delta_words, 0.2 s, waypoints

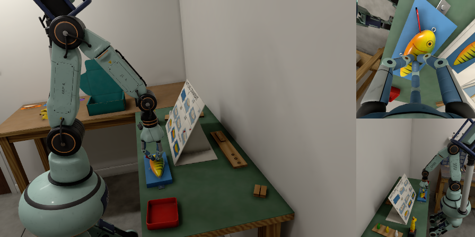R -150 563 922, 0 100 0, 99 0 17, 6, tips 0 -12 147, 10 6 146, -8 5 146. Base. Camera 625, -4 40 92, 99 10 0

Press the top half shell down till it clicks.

R down 3 open 1t500500499i500500500m499501500
